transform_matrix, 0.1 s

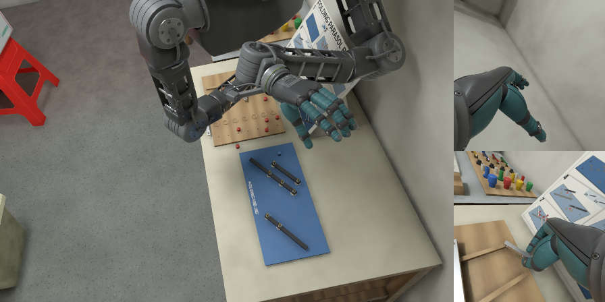R -105 168 24, -16 -4 -99, -26 97 0, 5, tips 15 32 124, 16 61 125, 6 44 75, -10 40 66. L 446 -154 505, 84 0 -55, -55 0 -84, 96, tips 15 12 123, 21 -106 124, 4 -106 125, -13 -107 122. Base. Camera 702 -471 1048, -52 25 -82, 57 82 -11
right matrix: -0.953 -0.258 -0.161 -0.105 -0.255 0.966 -0.040 0.168 0.166 0.003 -0.986 0.024; gripper: 0.005; thumb: 0.015 0.032 0.124; index: 0.016 0.061 0.125; middle: 0.006 0.044 0.075; ring: -0.010 0.040 0.066
left matrix: -0.006 -0.549 0.836 0.446 -1.000 0.004 -0.004 -0.154 -0.001 -0.836 -0.549 0.505; gripper: 0.096; thumb: 0.015 0.012 0.123; index: 0.021 -0.106 0.124; middle: 0.004 -0.106 0.125; ring: -0.013 -0.107 0.122
base: 0.000 0.000 0.000

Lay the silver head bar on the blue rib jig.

right gripper: 0.001; thumb: 0.015 0.036 0.124; index: 0.015 0.058 0.125
